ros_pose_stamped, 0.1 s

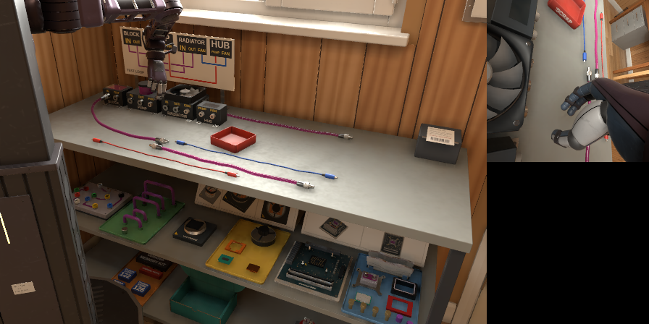R 436 -386 102, 25 26 -93, -93 -18 -31, 30, tips 13 18 104, 20 61 105, 5 61 105, -8 34 55, -18 33 50. Base. Camera -1004 -310 592, 85 -24 -48, -26 -97 2
pose: {position: {x: 0.4363, y: -0.3861, z: 0.1016}, orientation: {x: -0.768, y: 0.613, z: -0.018, w: 0.185}}
gripper: {position: 0.0302}
thumb: {thumb_x: 0.0131, thumb_y: 0.0181, thumb_z: 0.1043}
index: {index_x: 0.0198, index_y: 0.0608, index_z: 0.1051}
middle: {middle_x: 0.0052, middle_y: 0.0610, middle_z: 0.1051}
ring: {ring_x: -0.0084, ring_y: 0.0336, ring_z: 0.0554}
little: {little_x: -0.0181, little_y: 0.0327, little_z: 0.0502}
base: {forward: 0.0000, left: 0.0000, turn_left: 0.000}

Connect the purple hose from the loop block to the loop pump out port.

pose: {position: {x: 0.4359, y: -0.3848, z: 0.1024}, orientation: {x: -0.768, y: 0.613, z: -0.018, w: 0.184}}
gripper: {position: 0.0305}
thumb: {thumb_x: 0.0130, thumb_y: 0.0183, thumb_z: 0.1043}
index: {index_x: 0.0198, index_y: 0.0607, index_z: 0.1051}
middle: {middle_x: 0.0050, middle_y: 0.0615, middle_z: 0.1050}
ring: {ring_x: -0.0084, ring_y: 0.0335, ring_z: 0.0554}
little: {little_x: -0.0179, little_y: 0.0327, little_z: 0.0502}
base: {forward: -0.0085, left: -0.0067, turn_left: -0.033}
